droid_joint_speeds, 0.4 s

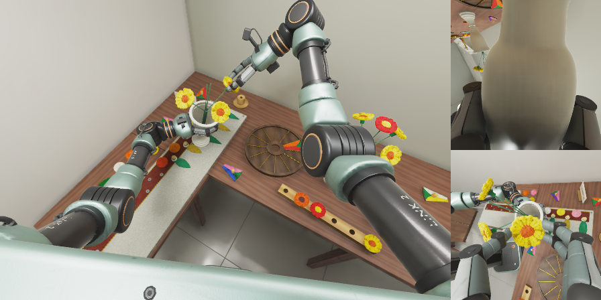R joints 60 -13 49 39 -105 36, 633 47 401, -13 68 -72, 96 -11 -27, 46, tips 0 -30 144, 12 33 146, -12 33 147. L joints 27 8 46 -75 71 -30, 638 108 240, 43 -90 3, 88 43 21, 42, tips 0 34 143, 12 -22 143, -12 -29 144. Torso joints 854. Base. Camera 126 10 823, 54 6 -84, 12 -99 0

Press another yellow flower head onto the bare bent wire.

[-0.19, 0.11, 0.32, 0.04, 0.10, 0.67, 0.75, 0.000, 0.000, 0.000, 0.000, 0.000, 0.000, 0.000, 0.000, 0.000, -0.08, -0.16, 0.12, 0.06, -0.46, 0.04, 0.78, 0.000, 0.000, 0.000, 0.000, 0.000, 0.000, 0.000, 0.000, 0.000, 0.000, 0.000, 0.000, 0.000]
